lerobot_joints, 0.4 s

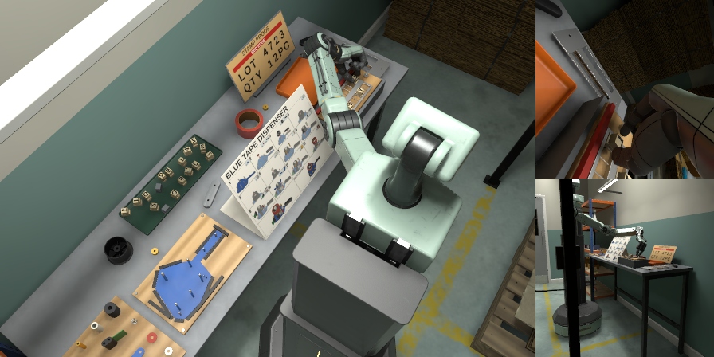R joints -43 57 37 -47 -83 40, 729 382 962, 3 -46 -89, 99 -8 7, 10, tips 19 36 148, 21 77 150, 8 52 85, -13 48 78. Torso joints 650. Base. Camera -426 -34 2296, 40 29 -87, 55 -84 -2
{"j1.pos": -42.7, "j2.pos": 57.2, "j3.pos": 37.2, "j4.pos": -46.9, "j5.pos": -82.7, "j6.pos": 40.1, "grip.pos": 9, "thumb_x.pos": 19.4, "thumb_y.pos": 35.7, "thumb_z.pos": 148.2, "index_x.pos": 20.5, "index_y.pos": 77.3, "index_z.pos": 150.3, "middle_x.pos": 8.4, "middle_y.pos": 52.4, "middle_z.pos": 85.0, "ring_x.pos": -13.3, "ring_y.pos": 48.1, "ring_z.pos": 77.8, "t1.pos": 650.0, "forward.pos": 0.0, "left.pos": 0.0, "turn_left.pos": 0.0}

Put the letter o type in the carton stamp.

{"j1.pos": -43.0, "j2.pos": 57.1, "j3.pos": 45.8, "j4.pos": -46.4, "j5.pos": -88.6, "j6.pos": 33.9, "grip.pos": 12, "thumb_x.pos": 19.4, "thumb_y.pos": 33.2, "thumb_z.pos": 149.2, "index_x.pos": 20.5, "index_y.pos": 79.3, "index_z.pos": 150.3, "middle_x.pos": 7.4, "middle_y.pos": 52.6, "middle_z.pos": 88.7, "ring_x.pos": -13.3, "ring_y.pos": 48.3, "ring_z.pos": 80.0, "t1.pos": 650.1, "forward.pos": 0.0, "left.pos": 0.0, "turn_left.pos": 0.0}
